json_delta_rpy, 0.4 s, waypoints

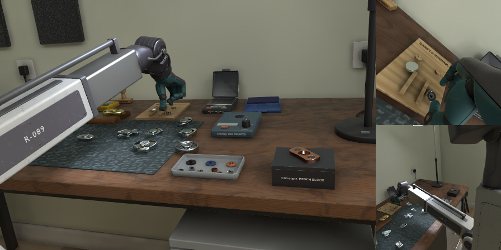R 785 14 27, 0 0 -100, 99 16 0, 15, tips 17 24 104, 17 71 105, 7 36 87, -9 31 78, -18 32 70. Base. Camera -171 -635 348, 81 50 -31, 49 -86 -10

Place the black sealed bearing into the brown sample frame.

{"arm": {"position": {"x": -0.8, "y": 0.2, "z": -25.6}, "rotation": {"roll": 0.2, "pitch": 0.0, "yaw": 0.0}, "grip": 0.15, "thumb": {"thumb_x": -0.4, "thumb_y": 0.3, "thumb_z": 0.0}, "index": {"index_x": 0.0, "index_y": 0.1, "index_z": -0.1}, "middle": {"middle_x": 0.0, "middle_y": 0.0, "middle_z": 0.1}, "ring": {"ring_x": -0.1, "ring_y": -0.1, "ring_z": -0.4}, "little": {"little_x": 0.5, "little_y": 0.1, "little_z": 0.4}}, "base": {"forward": 0.2, "left": -0.1, "turn_left": 0.0}}
